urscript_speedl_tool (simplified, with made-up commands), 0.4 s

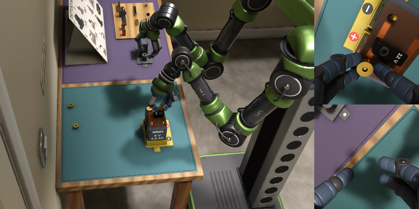R 31 1192 1357, -4 100 1, 82 4 -57, 30, tips 0 -24 146, 12 23 147, -12 23 146. L 89 1236 1088, 0 100 0, -86 0 -51, 15, tips 0 17 146, 12 -14 147, -12 -16 147. Base. Camera 1365, 5 75 66, 100 -6 0

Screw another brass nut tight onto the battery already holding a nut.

right: speedl(in_tool([0.000, 0.000, 0.000, 0.00, 0.00, 0.00]), a=5)
right: rq_move(194)
right: set_thumb([0.000, 0.000, 0.000])
right: set_index([0.000, 0.000, 0.000])
right: set_middle([0.000, 0.000, 0.000])
left: speedl(in_tool([-0.001, 0.001, 0.000, 0.01, 0.00, 1.50]), a=5)
left: rq_move(255)
left: set_thumb([0.000, 0.000, 0.000])
left: set_index([0.000, -0.001, 0.000])
left: set_middle([0.000, -0.002, 0.002])
set_base([0.000, 0.000, 0.000])
